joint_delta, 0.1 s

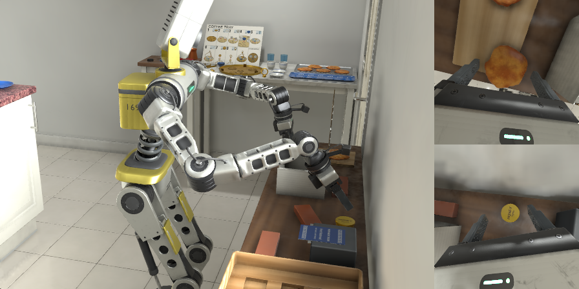R joints 51 46 -37 83 -123 71 5, 614 -321 93, 57 15 -81, 25 -97 0, 86. L joints 63 45 -68 111 -122 93 57, 466 190 51, 28 5 -96, -4 -100 -6, 110. Torso joints 414. Base. Camera 448 -1672 732, -14 93 -35, 99 15 2

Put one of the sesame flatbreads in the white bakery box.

L482495488490475484509500 B500500500
